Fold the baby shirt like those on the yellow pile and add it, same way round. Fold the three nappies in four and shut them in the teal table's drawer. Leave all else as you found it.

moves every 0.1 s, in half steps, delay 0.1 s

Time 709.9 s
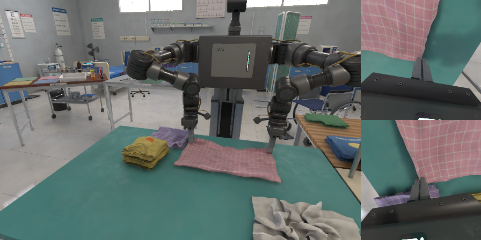C522 R513617472503600491473492404002e457524468 L602618450493600494527508596002e656524431

R491454480489500497500 L494454475492500510500
R489450474489500497500 L493450471492500510500
R488446470488500495500 L491444465492500510500
R487442464488500495500 L490442461492500510500
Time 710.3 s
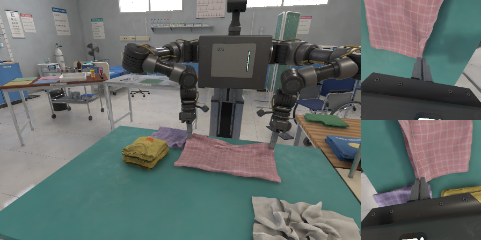C522 R511608468505598483473485405002e453518470 L600609445486598489526514595002e661518432

R486442460488500495500 L489440455492500510500
R484442454489500497500 L486442452492500510500e521456511
R484446452491500496500 L485446450494500508500
R483450451491500496500e476460527 L487450450494500508500
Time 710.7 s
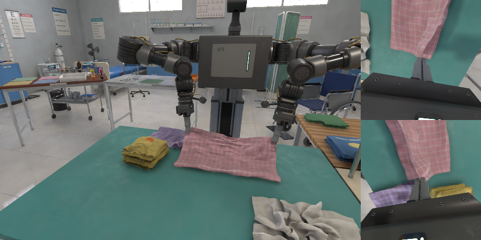C522 R508598460508597476472479406002e447510475 L598598437480597484525521595002e667510434

R484456452493500498500 L487458450495500505500
R485462450493500498500 L485462448495500505500
R485468448495500497500 L484468446497500505500
R484472444495500497500 L483472442497500505500
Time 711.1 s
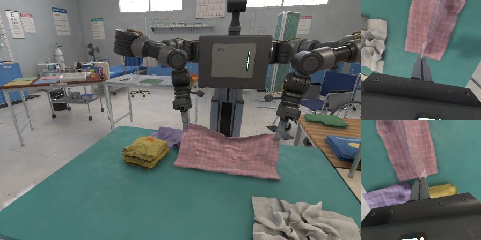C522 R505590451510595472472476407002e442503479 L596590428477595482524524594002e669505436

R483474442 L483474440
R482474438496500499500 L482474438497500503500
R482476436496500499500 L482476436
R482480436 L482480436497500503500
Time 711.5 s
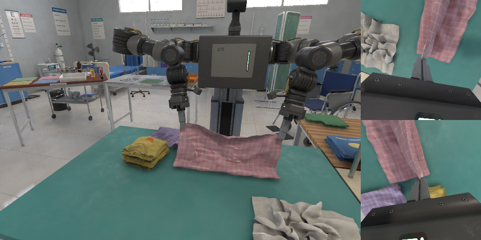C522 R502585440512595470472474407002e440502482 L592585417475595481524526594002e668503436

R483482440498500499500 L482482438499500502500
R483488442498500499500 L483488440499500502500e480490495
R484492444e507496494 L484492444499500502500
R484498446496502501500e508500492 L484498446497498503500
